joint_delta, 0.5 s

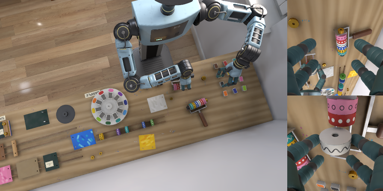R joints 62 11 -77 110 -131 98 97, 391 68 78, 29 13 -95, -95 15 -27, 41, tips 19 -28 132, 19 29 131, -19 26 131, -19 -26 131. L joints 41 74 -24 126 -93 86 42, 443 260 201, 33 -26 -91, 94 1 35, 54, tips 19 35 131, 19 -35 131, -19 -35 131, -19 35 131. Torso joints 673. Base. Camera 515 -253 1164, -12 4 -99, 27 96 0

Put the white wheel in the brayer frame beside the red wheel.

R468520465493458452505485t500502500i500497499m500500500r500500500 L500500500500500500500501t500501500i500500500m500500500r500501500 B500500500
